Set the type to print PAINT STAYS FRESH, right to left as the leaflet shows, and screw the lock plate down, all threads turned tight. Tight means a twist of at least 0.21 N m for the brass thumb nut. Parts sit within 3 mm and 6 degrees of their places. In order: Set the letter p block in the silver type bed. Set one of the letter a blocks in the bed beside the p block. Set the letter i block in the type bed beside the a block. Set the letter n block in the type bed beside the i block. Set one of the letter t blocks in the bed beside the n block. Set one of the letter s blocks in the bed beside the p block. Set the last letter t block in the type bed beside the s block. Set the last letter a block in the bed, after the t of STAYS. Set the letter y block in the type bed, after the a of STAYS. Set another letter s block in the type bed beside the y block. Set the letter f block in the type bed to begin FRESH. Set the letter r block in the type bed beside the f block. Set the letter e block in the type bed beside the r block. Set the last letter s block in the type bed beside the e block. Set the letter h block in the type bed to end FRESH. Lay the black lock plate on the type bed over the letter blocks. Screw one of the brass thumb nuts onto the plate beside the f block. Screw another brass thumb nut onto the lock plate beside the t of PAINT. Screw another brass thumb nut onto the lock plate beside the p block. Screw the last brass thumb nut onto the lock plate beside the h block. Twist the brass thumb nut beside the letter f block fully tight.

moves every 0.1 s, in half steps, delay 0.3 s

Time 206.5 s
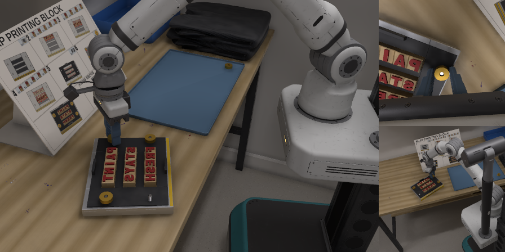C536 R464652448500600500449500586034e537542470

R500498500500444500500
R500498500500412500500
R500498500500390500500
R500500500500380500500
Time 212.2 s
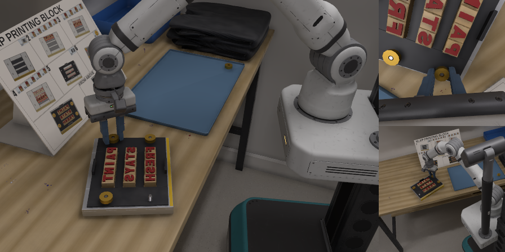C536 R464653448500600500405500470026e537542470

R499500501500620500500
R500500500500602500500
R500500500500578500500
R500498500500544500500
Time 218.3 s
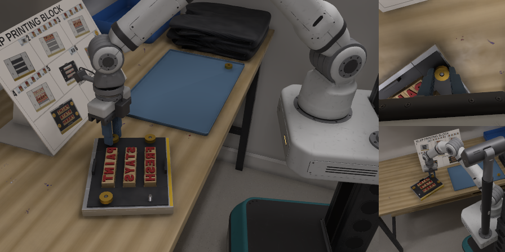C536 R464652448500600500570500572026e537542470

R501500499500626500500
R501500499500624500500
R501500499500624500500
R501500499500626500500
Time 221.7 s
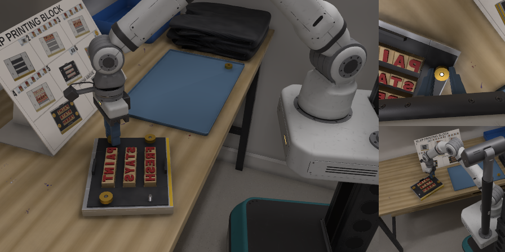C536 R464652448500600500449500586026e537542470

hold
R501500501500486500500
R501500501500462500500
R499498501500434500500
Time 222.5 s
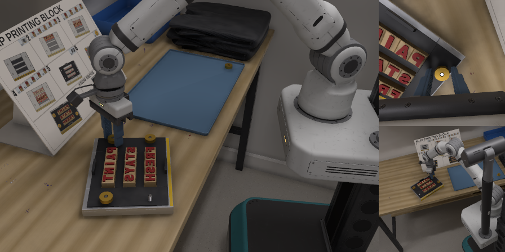C536 R464653448500600500412500548034e537542470

R500500500500384500500
R500500500500384500500
R500500500500386500500
R500500500500396500500
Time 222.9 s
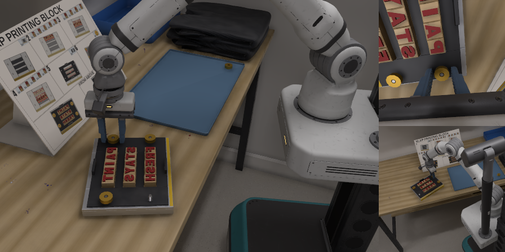C536 R464653448500600500402500478034e537542470

R500498500500416500500
R500498500500444500483
R500500500500474500500
hold
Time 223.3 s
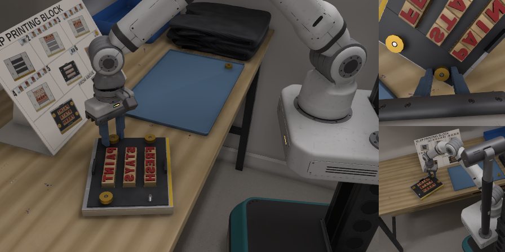C536 R464653448500600500446500416034e537542470

R501500499
hold
hold
hold
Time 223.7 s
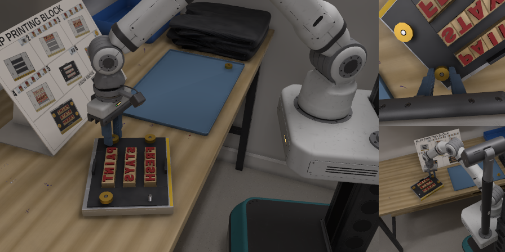C536 R464653448500600500451500413026e537542470

hold
R501500499500528500500
R501500499500554500500
R501500499500568500500
R501500499500570500500
R501500499500570500500
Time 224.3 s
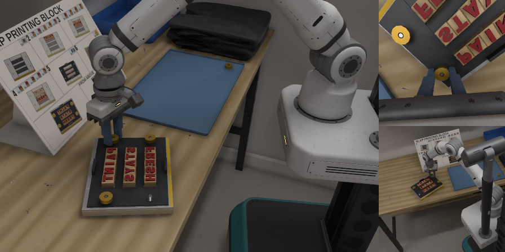C536 R464653448500600500437500423026e537542470

R501500499500570500500
R501500499500570500500
R501500499500570500500
R501500499500570500500
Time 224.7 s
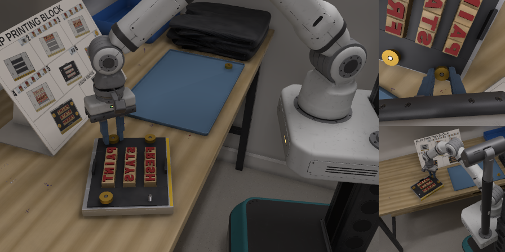C536 R464653448500600500405500467026e537542470

R501500499500568500500
R501500499500556500500
R501500499500544500500
R501500499500540500500
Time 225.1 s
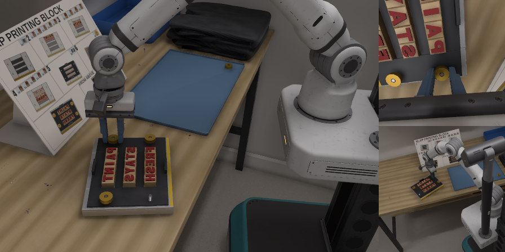C536 R464653448500600500401500514026e537542470

R501500499500538500500
R500500500500538500500
R500500500500536500500
R500500500500532500500
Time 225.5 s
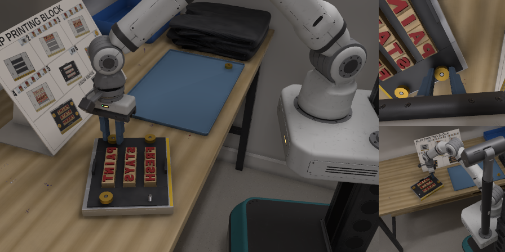C536 R464653448500600500408500540026e537542470

R500500500500526500500
R500500500500522500500
R500500500500520500500
R500500500500518500500
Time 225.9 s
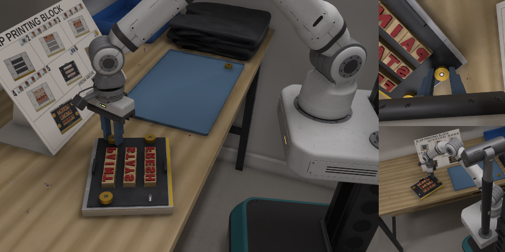C536 R464653448500600500418500557026e537542470

R500500500500516500500
hold
R500500500500506500500
hold
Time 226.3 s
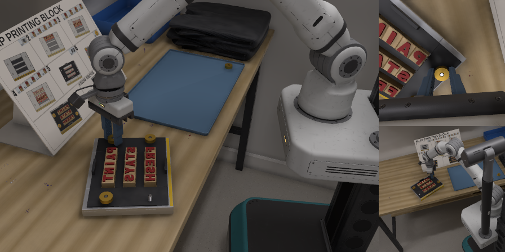C536 R464653448500600500425500566026e537542470

hold
R500500500500502500510
hold
hold
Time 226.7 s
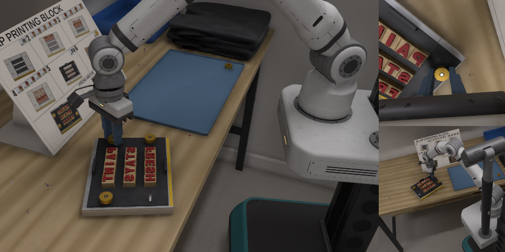C536 R464653448500600500426500567026e537542470

hold
hold
hold
R501484499
R503472503
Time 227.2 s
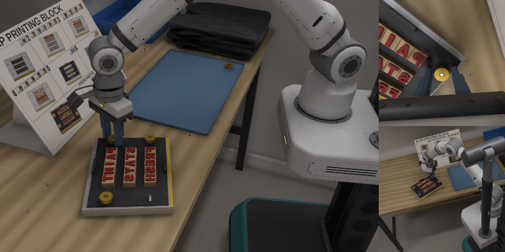C536 R464653448500600500426500568036e537542470

R509468513500490500500
R520476530500476500503
R542488557500452500500
R561494583500434500500
R571498600500420500500
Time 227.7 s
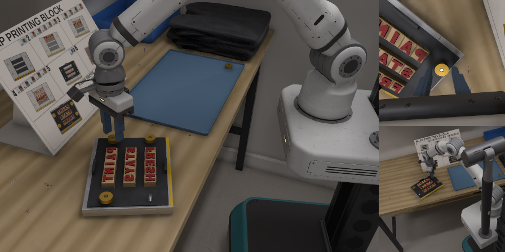C536 R466648450500600500421500562036e540539472

R575498608500414500500
R578498608501412499500
R578498608501412499500
R578498608501412499500
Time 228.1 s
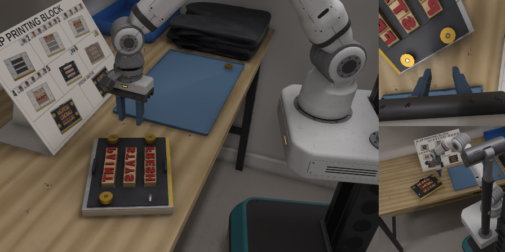C536 R478647467500600500402500521039e549529482

R578500608501410499500
R578498608501410499500
R577498609500412500500
R577498609500412500500
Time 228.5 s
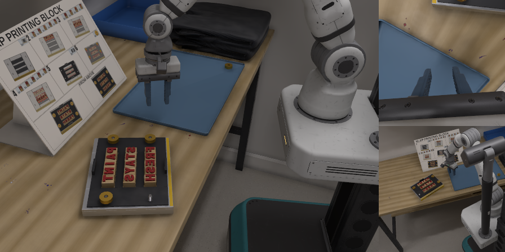C536 R496647492500600500412500452039e560522492

R577500609501412499500
R577500609501410499500
R577500609501410499500
R578500610501412499500
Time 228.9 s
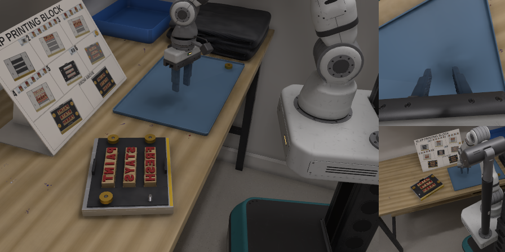C536 R509647512499600499450499413039e570518501

R578498610503412500500
R578500610503410500500
R575502610501412499500
R573514605501416499500
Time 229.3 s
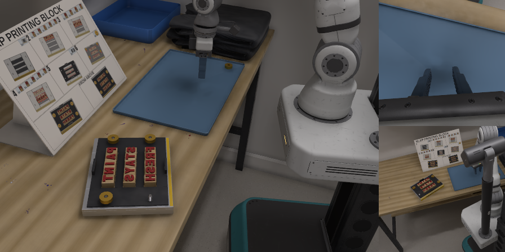C536 R527647537500600499519499402039e577516509

R567526596501422499500
R552534574501440499500
R532534549501462499500
R515522525501480499500
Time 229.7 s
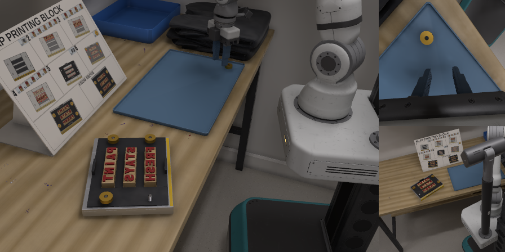C536 R540649555499600499566500425039e581517519

hold
hold
hold
R499512501
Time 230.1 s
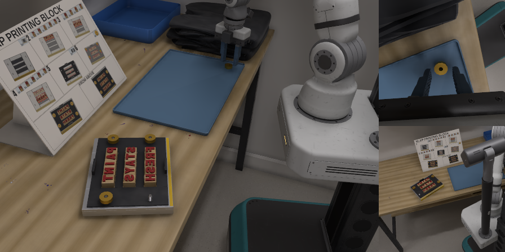C536 R546654564500600499583499444039e580520525

R497522500500500500494
R499524499
R500516500
R500508500
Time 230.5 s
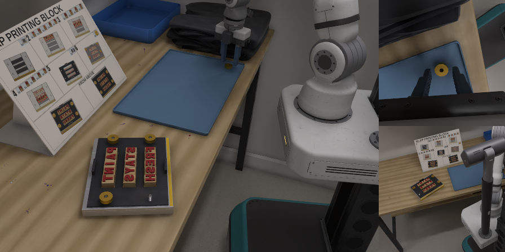C536 R546657564500600499583499444036e579521526

hold
hold
R500500500500500500487
hold
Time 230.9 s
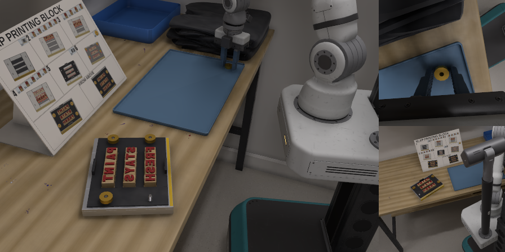C536 R546659564500600499583499444033e577522528

hold
hold
hold
hold
hold
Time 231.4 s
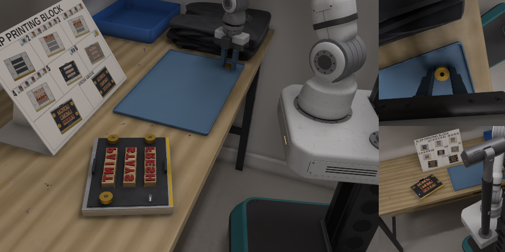C536 R546659564500600499583499444026e577522528

hold
R500482500
R501462499
R497444491500496500500
R492438477500490500500
R481448447500476500500
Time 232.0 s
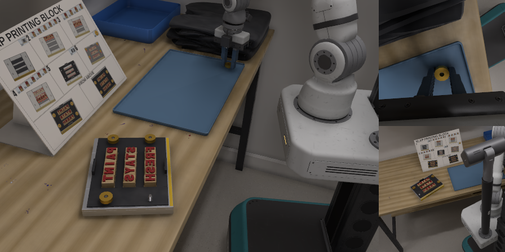C536 R546655564500600499583499444026e579520525

R471468415500462500500
R460486390500450500500
R455496375499444501500
R455500370499440501500
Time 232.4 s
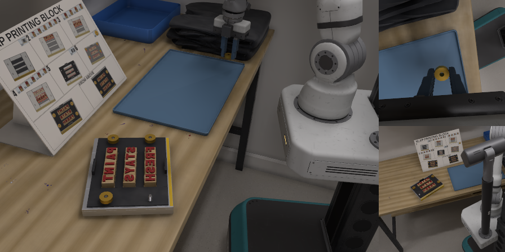C536 R542645551501600500592500462026e585515514

R454500368499440501500
R454500368497440500500
R455500367497440500500
R455500367499440501500
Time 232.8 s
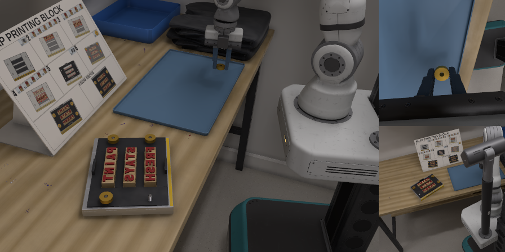C536 R534645528500600501600500497026e585513503

R454500368499440501500
R454500368497440500500
R453502367497440500500
R453502367497440500500
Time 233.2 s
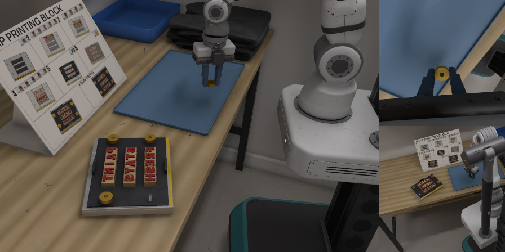C536 R524645498500600501590499544026e582513495

R453502367499440501500
R454500368499440501500
R454500368497440500500
R453502367497440500500
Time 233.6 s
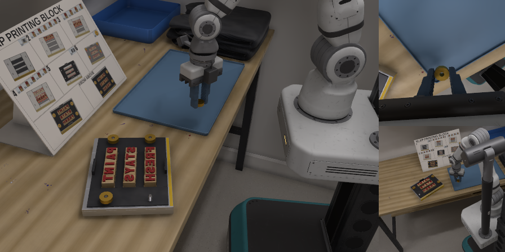C536 R515645470500600501564499577026e574516485

R453502367497440500500
R454502365500440500500
R454502368499440501500
R453502367499440501500
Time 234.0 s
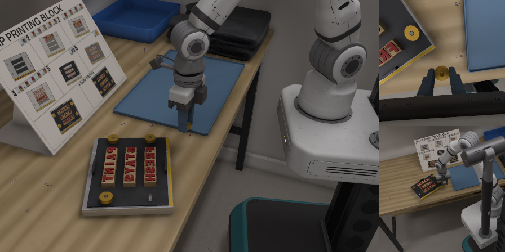C536 R506645443500600500526500597026e566521473

R452502369497440500500
R454508374499442499500
R459514385499448501500
R469516411499460501500
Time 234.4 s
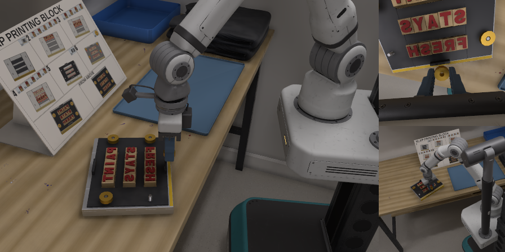C536 R498645420500600500488500599026e559529459

R481514444499474501500
R490510474
hold
hold
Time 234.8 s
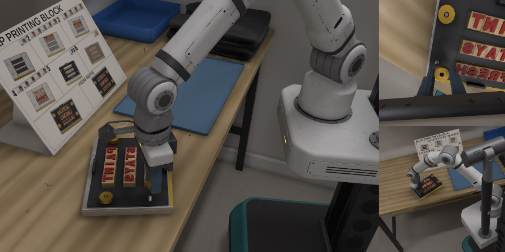C536 R492648400500600500459500591026e553538449

hold
hold
R500502500
R500506500
R500510500
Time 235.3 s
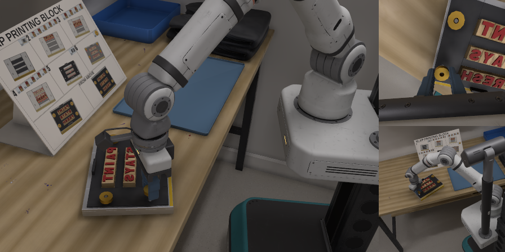C536 R491648400500600500459500591026e552539448

R500512500
R500512500
R501512501
R500510500
